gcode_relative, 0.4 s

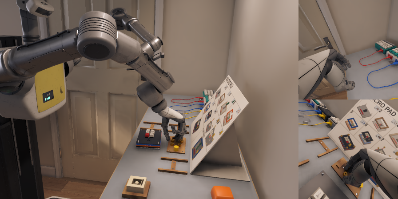R 654 5 30, 0 0 -100, 95 32 0, 19, tips 16 33 135, 25 68 135, 7 68 135, -11 44 71. L 529 428 163, 30 12 -95, 15 -99 -8, 45, tips 14 -20 134, 26 -81 135, 7 -82 135, -11 -43 71. Base. Camera 708 -916 481, -16 94 -30, 98 18 2

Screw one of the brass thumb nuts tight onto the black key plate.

T1 G91 G1 X0.4 Y0.3 Z-5.3 A0.0 B0.0 C0.0 S19.1
